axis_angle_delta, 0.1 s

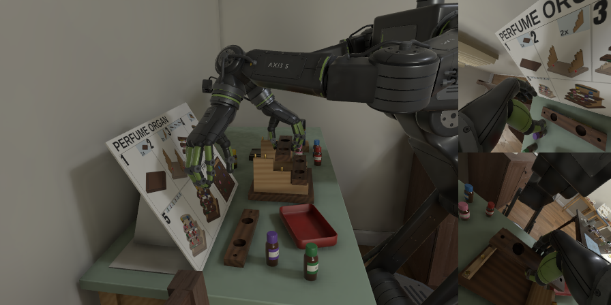R 394 -13 914, 0 0 -100, -98 20 0, 35, tips 15 20 124, 21 71 125, 4 70 125, -13 69 121, -28 68 109. L 601 261 947, -22 5 -97, -84 -53 16, 56, tips 15 -12 125, 21 -82 125, 4 -83 125, -12 -83 122, -27 -81 111. Base. Camera 594 846 1185, -4 -95 -31, -100 5 -4

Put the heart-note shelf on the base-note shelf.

right position: 0.0 -0.1 -1.0; rotation: 0.66 -0.75 0.00 0.4; gripper: 2.1; thumb: 0.0 1.4 -0.3; index: 0.1 -0.7 -0.2; middle: 0.0 -0.3 -0.1; ring: 0.0 -0.2 0.0; little: 0.0 0.0 0.0
left position: 0.0 0.0 0.0; gripper: 5.6; thumb: 0.0 0.0 0.0; index: 0.0 0.0 0.0; middle: 0.0 0.1 0.0; ring: 0.0 0.0 0.0; little: -0.1 -0.4 -0.1
base: 0.0 0.0 0.0
